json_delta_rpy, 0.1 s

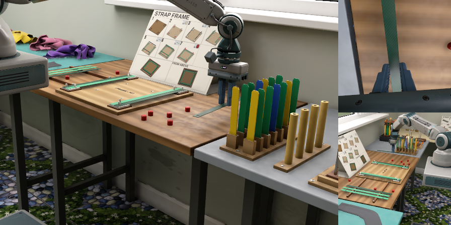R 520 -517 57, 1 0 -100, -4 100 0, 18. Base. Camera -549 -1202 422, 73 62 -31, 65 -76 3

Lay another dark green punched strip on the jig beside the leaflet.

{"arm": {"position": {"x": 0.0, "y": 20.5, "z": 4.2}, "rotation": {"roll": 0.2, "pitch": 0.1, "yaw": 4.1}, "grip": 0.00}}
